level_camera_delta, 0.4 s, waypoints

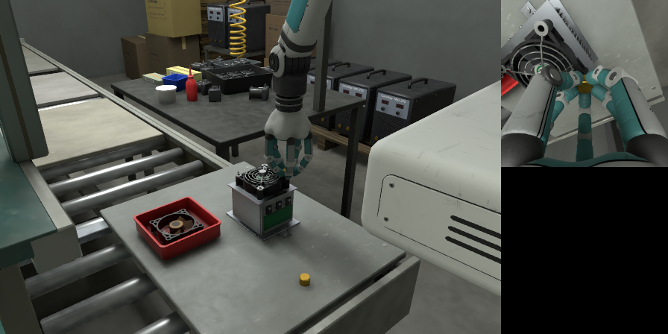R 81 423 838, 0 100 -1, 63 -1 -78, 16, tips 0 -16 146, 15 -5 146, 10 13 146, -9 13 146, -15 -3 147. Base. Camera 566, 0 44 90, 100 1 0

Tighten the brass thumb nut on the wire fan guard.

R500499500501467500503t500499500i501500500m501501500r500501500l499500500 B500500500
